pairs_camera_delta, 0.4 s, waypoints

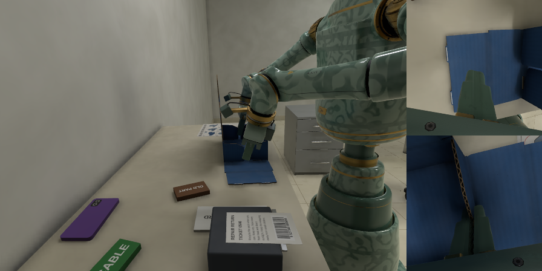R 156 -14 1034, -19 93 31, 4 -31 95, 2. L 122 54 670, -12 77 62, 30 -57 77, 0. Base. Camera 349, -7 -95 -30

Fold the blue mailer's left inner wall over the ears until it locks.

R: position x=+0 y=-2 z=+2 rotation rx=-4.7 ry=+0.2 rz=+0.5 grip=-2 | L: position x=-2 y=+60 z=-25 rotation rx=+6.3 ry=-8.7 rz=-4.2 | base forward=+0 left=+0 turn_left=+0.0
